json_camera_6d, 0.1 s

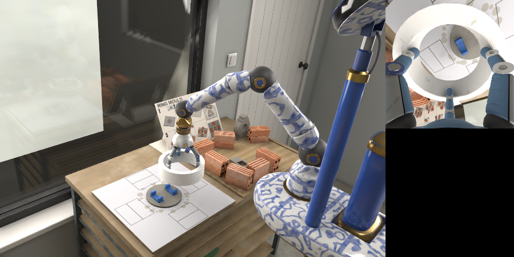R -47 145 1483, -6 88 46, -96 -18 23, 129, tips 0 -72 147, 63 37 148, -63 36 148. Base. Camera 984, 7 -88 -46
{"arm": {"position": [-0.047, 0.145, 1.483], "rotation": [-0.286, 0.431, -0.856, -0.956, -0.182, 0.229], "gripper": 0.129, "thumb": [0.000, -0.072, 0.147], "index": [0.063, 0.037, 0.148], "middle": [-0.063, 0.036, 0.148]}, "base": [0.000, 0.000, 0.000]}

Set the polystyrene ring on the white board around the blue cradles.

{"arm": {"position": [-0.097, 0.169, 1.456], "rotation": [-0.284, 0.428, -0.858, -0.956, -0.189, 0.223], "gripper": 0.142, "thumb": [0.000, -0.089, 0.141], "index": [0.080, 0.048, 0.140], "middle": [-0.081, 0.048, 0.139]}, "base": [0.000, 0.000, 0.000]}
